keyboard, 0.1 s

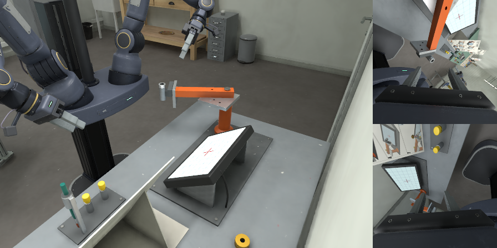R -333 437 629, 59 76 29, -80 47 39, 47. L -15 359 1036, -42 64 -64, 16 -65 -75, 70. Base. Camera 690, -1 57 82, 100 1 0

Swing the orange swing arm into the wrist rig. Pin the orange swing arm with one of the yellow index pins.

R> d3 f6 s3 k3 q2 j1 x7 L> d1 f4 s2 i1 e3 l3 x40
